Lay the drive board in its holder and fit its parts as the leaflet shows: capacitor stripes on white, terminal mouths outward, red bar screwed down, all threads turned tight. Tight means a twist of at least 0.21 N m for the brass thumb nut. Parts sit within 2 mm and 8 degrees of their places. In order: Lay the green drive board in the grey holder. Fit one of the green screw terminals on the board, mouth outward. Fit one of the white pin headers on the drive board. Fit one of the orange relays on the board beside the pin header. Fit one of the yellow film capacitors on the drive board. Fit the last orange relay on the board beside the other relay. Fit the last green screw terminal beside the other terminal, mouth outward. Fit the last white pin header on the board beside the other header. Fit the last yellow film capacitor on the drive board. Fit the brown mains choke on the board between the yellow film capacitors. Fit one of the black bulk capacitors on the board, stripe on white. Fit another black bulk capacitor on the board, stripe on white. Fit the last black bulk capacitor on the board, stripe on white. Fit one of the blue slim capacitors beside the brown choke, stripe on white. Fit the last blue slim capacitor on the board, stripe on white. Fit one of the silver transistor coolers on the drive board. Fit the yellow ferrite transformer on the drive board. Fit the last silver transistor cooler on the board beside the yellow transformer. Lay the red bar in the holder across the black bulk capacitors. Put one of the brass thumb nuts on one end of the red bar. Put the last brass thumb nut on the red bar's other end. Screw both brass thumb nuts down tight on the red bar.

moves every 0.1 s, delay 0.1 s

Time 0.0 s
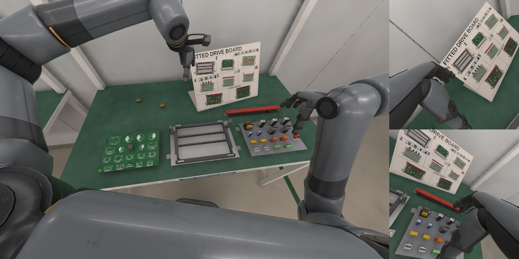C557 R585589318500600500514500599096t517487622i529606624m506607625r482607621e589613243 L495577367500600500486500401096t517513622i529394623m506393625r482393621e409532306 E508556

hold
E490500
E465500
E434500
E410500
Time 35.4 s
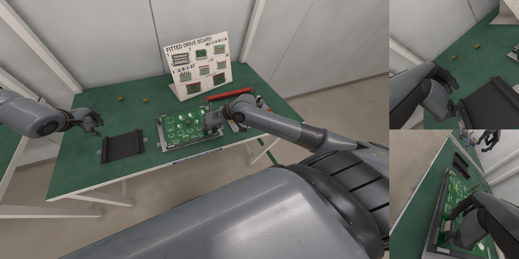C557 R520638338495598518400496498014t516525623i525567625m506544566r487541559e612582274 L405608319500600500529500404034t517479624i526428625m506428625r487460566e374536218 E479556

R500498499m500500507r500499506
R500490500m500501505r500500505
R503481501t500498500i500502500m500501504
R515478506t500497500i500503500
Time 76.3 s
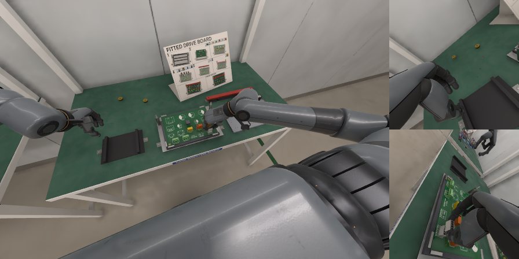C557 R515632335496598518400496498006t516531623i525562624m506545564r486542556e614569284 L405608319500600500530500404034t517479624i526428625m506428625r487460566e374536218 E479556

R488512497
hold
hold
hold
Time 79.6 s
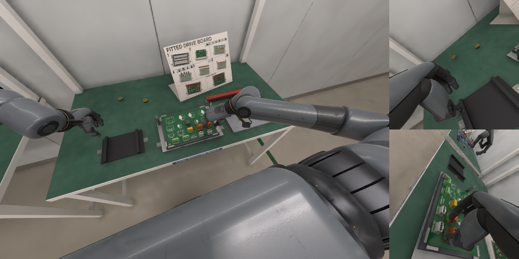C557 R527630342495598518400495498015t517524623i525569625m506544574r487540566e618557280 L404608319500600500529500404034t517479624i526428625m506428625r487460566e374536218 E479556

R549500522499498499500
R549500523
R549501523499498499500
R549501522499498499500e500507498
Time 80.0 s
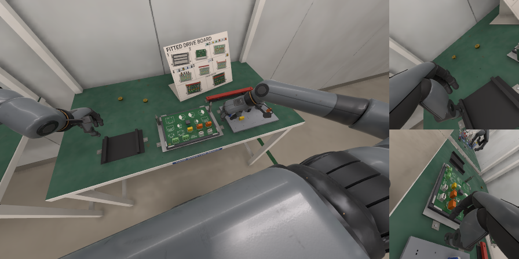C557 R548630352494598518400495495016t517524623i525569625m506544575r487540566e619558275 L405608319500600500529500404034t517479624i526428625m506428625r487460566e374536218 E479556

R546501521499498499500
R534506515
R519510509
R508507503
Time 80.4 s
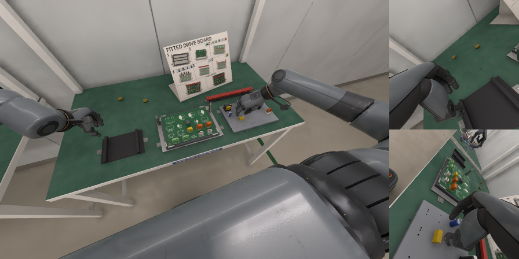C557 R565631359494598517400495493016t517524623i525569625m506544575r487540566e618562276 L404608319500600500529500404034t517479624i526428625m506428625r487460566e374536218 E479556

R502502501500500499500
hold
hold
R500508500
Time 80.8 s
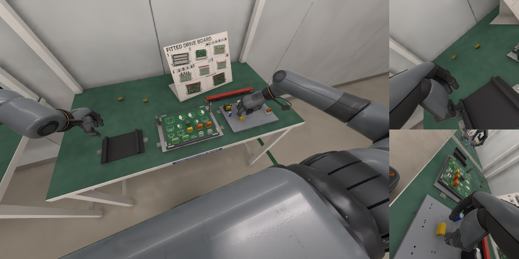C557 R567632360495599516400496493016t517524623i525569625m506544575r487540566e618562276 L405608319500600500529500404034t517479624i526428625m506428625r487460566e374536218 E479556

R501516500
R501518500
R500515500
R499508500
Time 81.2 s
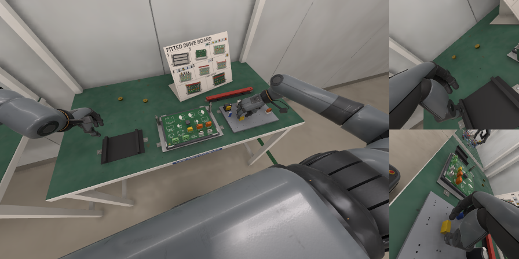C557 R567639360495599516400496493016t517524623i525569625m506544575r487540566e617566277 L405608319500600500529500404034t517479624i526428625m506428625r487460566e374536218 E479556

R500502500
R500500500
hold
Rt500501500i500498500
Rt500504500i500495500
hold
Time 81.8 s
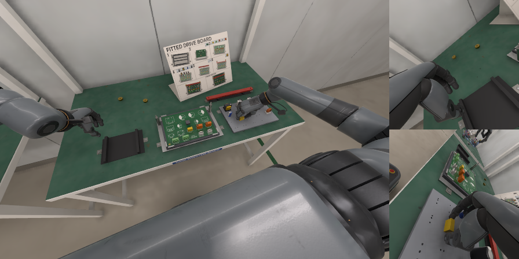C557 R567640360495599517400496493015t517525623i525568625m506544575r487540566e617567277 L405608319500600500529500404034t517479624i526428625m506428625r487460566e374536218 E479556

Ri500498500
Rt501504499i500494498
Rt502516496i499482494m500500497r500500498
Rt503528490i498472488r500500497
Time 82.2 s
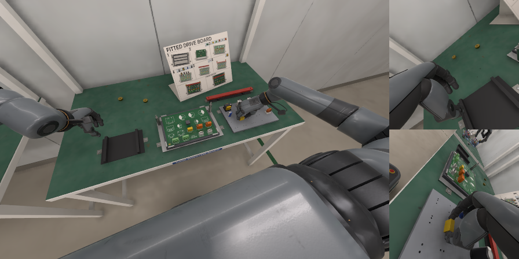C557 R567640360495599517400496493011t517527623i525565625m506544575r487540566e617567277 L405608319500600500529500404034t517479624i526428625m506428625r487460566e374536218 E479556

Rt504531488i498470486m500500497
Rt505531488i497469485m500500497r500500497
Rm500500497r500500497
Rt507529489m500500497
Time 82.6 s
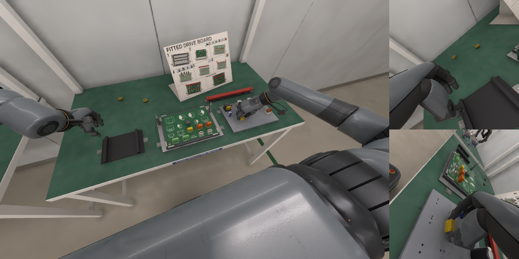C557 R567640360495599516400496493008t514530623i525564624m506544570r487541563e617567277 L405608319500600500529500404034t517479624i526428625m506428625r487460566e374536218 E479556

Rt507528490i498471487m500500497r500500497
Rt507526490i498473488m500500497
R500498500t506524492i498475490m500500497r500501497
R500488500t506522492i498476490m500500497
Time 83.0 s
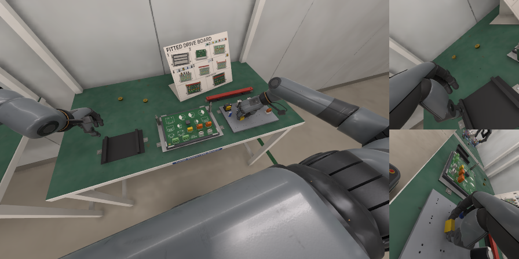C557 R567640360495599516400496493008t515529623i525564625m506544567r487541559e617566277 L405608319500600500529500404034t517479624i526428625m506428625r487460566e374536218 E479556

R497478499t506521493i498477491r500501498e504484498
R485473495t506520493i498478491m500501498r500501499e504480499
R471474490t506520494i498479492r500501499e503483499
R460484488e501488502
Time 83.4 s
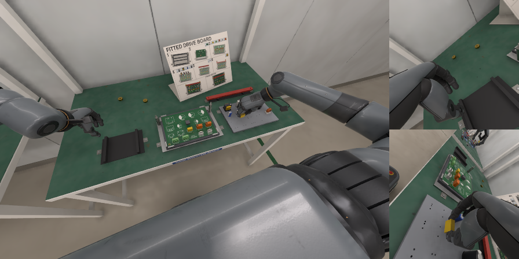C557 R562631359495598517400496493009t515529623i525564625m506545564r487542557e618559276 L404608319500600500529500404034t517479624i526428625m506428625r487460566e374536218 E479556

R453495486e498492508
R450499485
R449500485501501501500
R449499485
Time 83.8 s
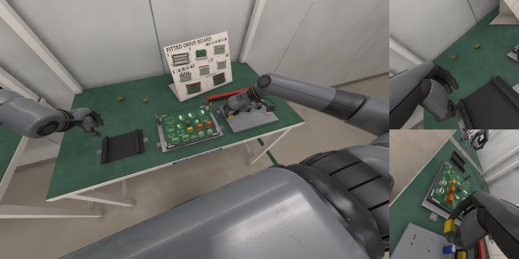C557 R542628352496599516400497493010t516528623i525564625m506545563r486543557e617558281 L405608319500600500530500404034t517479624i526428625m506428625r487460566e374536218 E479556

R449499485
R449500485
R448500485
R448499485
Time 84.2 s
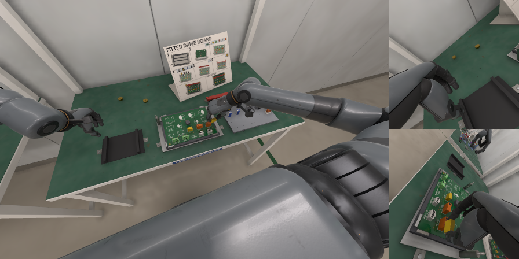C557 R519628346496598517400497494010t516528623i525564625m506545563r486543557e612566289 L405608319500600500530500404034t517479624i526428625m506428625r487460566e374536218 E479556

R449499485501501501500
R449500484
R449500484
R450499485501500500500t506522493i498478491
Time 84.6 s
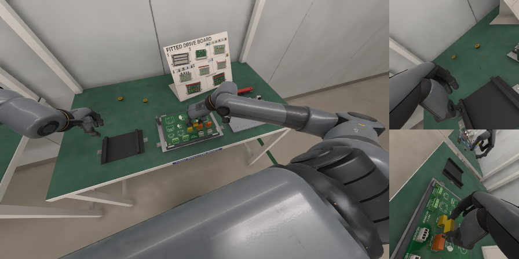C557 R496628339495598517400496495010t516528623i525564625m506545563r486543557e600580297 L405608319500600500530500404034t517479624i526428625m506428625r487460566e374536218 E479556

R451500486
R457505487
R465510489
R479514493
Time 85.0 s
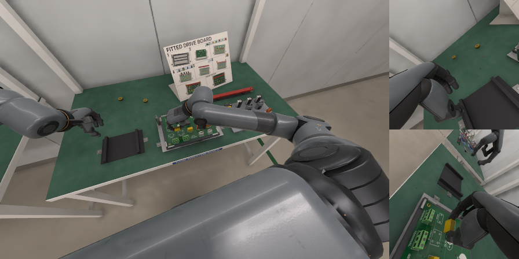C557 R476630334496598518400497495010t516528623i525564625m506545563r486543557e585591303 L405608319500600500530500404034t517479624i526428625m506428625r487460566e374536218 E479556

R492516497
R499511499
hold
hold
